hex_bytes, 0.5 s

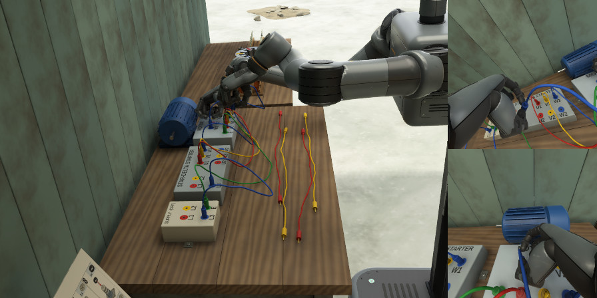R -122 727 1606, -11 76 -64, -93 14 33, 4, tips 17 32 107, 25 61 109, 6 44 75, -13 40 67. L -32 584 1363, -14 99 6, 98 13 15, 0, tips 15 -33 108, 25 -55 110, 6 -45 63, -14 -43 56. Base. Camera 814, -5 47 88, 100 10 0

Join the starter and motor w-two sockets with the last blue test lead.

800800800800800800F4E800800800800800800800800800800800800AB467A8C66CCC275E2FFF8157A57B37F384D7A7800800800800800800800800800
